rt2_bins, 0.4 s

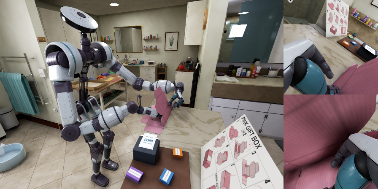R 612 102 23, 22 81 -55, 95 -31 -8, 34, tips 21 21 154, 21 97 154, 9 54 93. L 709 185 73, -54 -67 -51, -77 63 -1, 10, tips 25 -36 154, 23 -79 155, 8 -54 93. Base. Camera 835 -812 585, -34 86 -38, 93 36 -3

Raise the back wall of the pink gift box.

0 128 128 128 128 128 128 181 128 128 128 128 128 128 128 128 128 162 145 109 120 133 133 228 127 129 128 128 128 128 128 128 128 128 128 128
